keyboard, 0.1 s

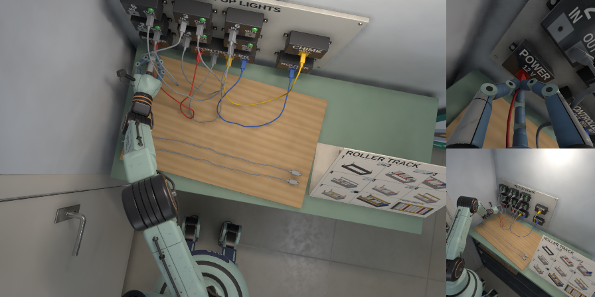R -203 1039 386, 15 22 96, 97 -24 -10, 2, tips 0 -9 146, 5 3 145, -11 4 146. Base. Camera 2015, 2 100 8, 100 -2 0

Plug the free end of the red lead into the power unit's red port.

> x2 thumb 0 -1 1 index 1 1 1 middle -2 1 1
